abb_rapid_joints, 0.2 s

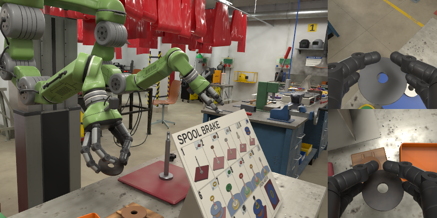R joints 2 -22 76 60 147 98 -112, 602 -232 1005, 52 -8 -85, -18 -98 -2, 4, tips 18 -12 143, 18 9 141, -18 37 147, -18 -36 146. L joints 4 -28 81 66 122 100 -87, 570 347 1082, 51 49 -70, 69 -72 0, 12, tips 18 18 143, 18 -10 141, -18 -41 147, -18 42 146. Torso joints 771. Base. Camera 1067 -647 1254, -60 78 -18, 78 62 5
T_ROB_R: MoveAbsJ [2.2,-21.9,75.5,59.9,146.8,98.0,-111.9], vmax, fine, tool0;
T_ROB_R: g_MoveTo 4.5;
T_ROB_R: Set_thumb [18.4,-11.8,142.8];
T_ROB_R: Set_index [18.4,8.7,141.1];
T_ROB_R: Set_middle [-18.4,37.1,146.5];
T_ROB_R: Set_ring [-18.4,-36.5,146.4];
T_ROB_L: MoveAbsJ [4.1,-27.6,81.2,66.5,121.9,100.1,-86.9], vmax, fine, tool0;
T_ROB_L: g_MoveTo 11.9;
T_ROB_L: Set_thumb [18.3,17.6,143.0];
T_ROB_L: Set_index [18.4,-10.3,141.4];
T_ROB_L: Set_middle [-18.4,-40.8,146.5];
T_ROB_L: Set_ring [-18.4,42.3,146.5];
Set_torso [771.5];
Set_base [0.0,0.0,0.0];

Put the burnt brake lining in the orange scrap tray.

T_ROB_R: MoveAbsJ [8.7,-14.2,73.2,51.5,147.4,101.2,-117.8], vmax, fine, tool0;
T_ROB_R: g_MoveTo 3.4;
T_ROB_R: Set_index [18.4,7.6,141.1];
T_ROB_R: Set_middle [-18.4,17.0,142.5];
T_ROB_R: Set_ring [-18.4,-15.8,141.7];
T_ROB_L: MoveAbsJ [4.1,-27.6,81.3,66.5,121.8,100.2,-87.0], vmax, fine, tool0;
T_ROB_L: g_MoveTo 11.7;
T_ROB_L: Set_thumb [18.3,17.7,143.3];
T_ROB_L: Set_index [18.4,-9.5,141.1];
T_ROB_L: Set_middle [-18.4,-19.9,142.6];
T_ROB_L: Set_ring [-18.4,21.5,143.4];
